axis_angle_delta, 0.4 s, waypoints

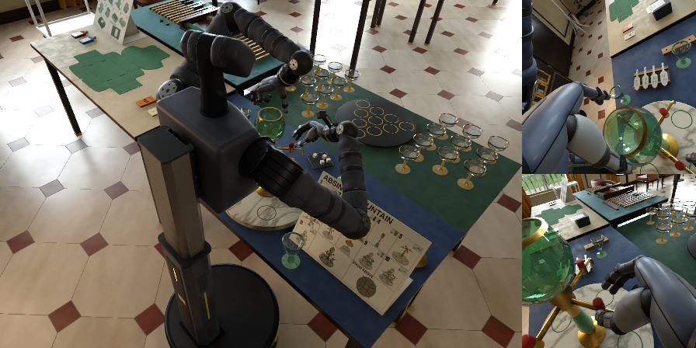R 418 6 295, -51 49 -70, 69 72 0, 32, tips 14 23 125, 24 70 125, 6 70 126, -10 40 64, -22 40 58. L 343 79 447, 1 0 -100, 30 -95 0, 96, tips 15 10 123, 24 -104 125, 6 -104 125, -10 -40 66, -21 -39 59. Base. Camera -445 -698 1193, 50 52 -70, 73 -68 2

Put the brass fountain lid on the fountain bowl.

right position: 1.5 -1.4 2.2; rotation: -0.78 0.62 -0.05 0.1; gripper: 3.3; thumb: 0.0 0.0 0.0; index: 0.0 0.0 0.0; middle: 0.0 0.0 0.0; ring: 0.0 0.0 0.2; little: 0.1 -0.1 0.2
left position: 0.0 0.0 0.0; gripper: 9.5; thumb: 0.0 0.0 0.0; index: 0.0 0.0 0.0; middle: 0.0 0.0 0.0; little: 0.0 0.0 0.0
base: 0.0 0.0 0.0
